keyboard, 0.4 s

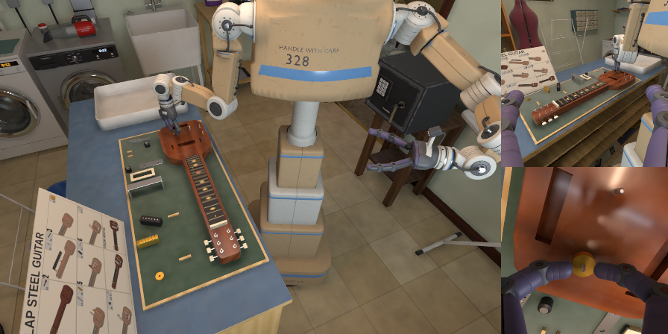R -351 820 1028, 0 100 0, 67 0 -74, 20, tips 0 -20 130, 0 17 131. L 322 516 572, -95 7 30, 30 0 96, 126, tips 0 75 146, 0 -74 147. Base. Camera 888, 0 71 70, 100 1 0

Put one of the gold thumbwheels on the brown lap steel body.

R> d1 f8 x15 L> d1
